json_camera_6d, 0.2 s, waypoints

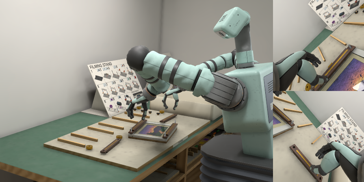R 173 83 1979, -4 98 20, -90 -12 42, 30, tips 13 19 104, 17 60 105, 3 61 105. L 5 117 1748, -6 97 23, 92 14 -36, 39, tips 13 -14 104, 18 -65 105, 3 -65 105. Base. Camera 560, 4 -98 -20
{"right": {"position": [0.173, 0.083, 1.979], "rotation": [-0.431, 0.165, -0.887, -0.902, -0.121, 0.415], "gripper": 0.030, "thumb": [0.013, 0.019, 0.104], "index": [0.017, 0.060, 0.105], "middle": [0.003, 0.061, 0.105]}, "left": {"position": [0.005, 0.117, 1.748], "rotation": [0.385, -0.196, 0.902, 0.921, 0.142, -0.362], "gripper": 0.039, "thumb": [0.013, -0.014, 0.104], "index": [0.018, -0.065, 0.105], "middle": [0.003, -0.065, 0.105]}, "base": [0.000, 0.000, 0.000]}

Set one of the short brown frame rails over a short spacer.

{"right": {"position": [0.166, 0.107, 1.982], "rotation": [-0.495, 0.160, -0.854, -0.868, -0.131, 0.479], "gripper": 0.031, "thumb": [0.013, 0.017, 0.104], "index": [0.017, 0.060, 0.105], "middle": [0.003, 0.061, 0.105]}, "left": {"position": [-0.007, 0.110, 1.699], "rotation": [0.539, -0.167, 0.826, 0.841, 0.162, -0.516], "gripper": 0.041, "thumb": [0.013, -0.013, 0.104], "index": [0.018, -0.066, 0.105], "middle": [0.003, -0.066, 0.105]}, "base": [0.000, 0.000, 0.001]}
